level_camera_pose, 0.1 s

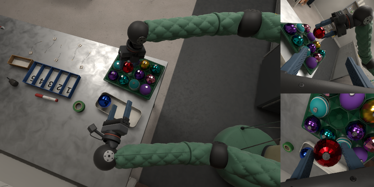R -99 753 415, -31 93 -18, 90 35 26, 59. L -112 689 193, 20 21 96, 76 -65 -1, 84. Camera 904, -5 94 34, 100 5 0
R475688354469593482590535526059 L472672298520521596576435499084

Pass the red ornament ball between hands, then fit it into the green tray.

R474690357476597497592524530056
